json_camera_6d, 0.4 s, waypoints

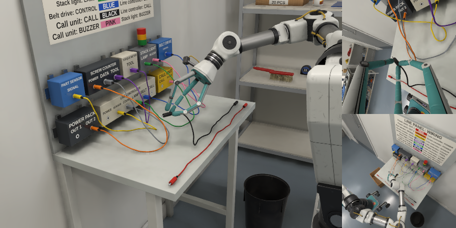R 6 -6 1112, -63 77 -10, 57 54 62, 13, tips 0 -24 200, 7 2 197, -8 2 197. Base. Camera 584, -4 -91 -41
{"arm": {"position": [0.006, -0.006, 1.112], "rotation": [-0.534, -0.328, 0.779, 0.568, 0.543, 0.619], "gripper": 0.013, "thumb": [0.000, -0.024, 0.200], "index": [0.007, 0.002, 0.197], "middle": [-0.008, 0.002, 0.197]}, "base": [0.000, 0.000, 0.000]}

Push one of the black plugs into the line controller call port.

{"arm": {"position": [0.054, -0.058, 1.207], "rotation": [-0.210, -0.397, 0.893, 0.653, 0.623, 0.430], "gripper": 0.000, "thumb": [0.000, -0.024, 0.200], "index": [-0.004, 0.001, 0.193], "middle": [0.003, 0.001, 0.194]}, "base": [0.000, 0.000, 0.000]}
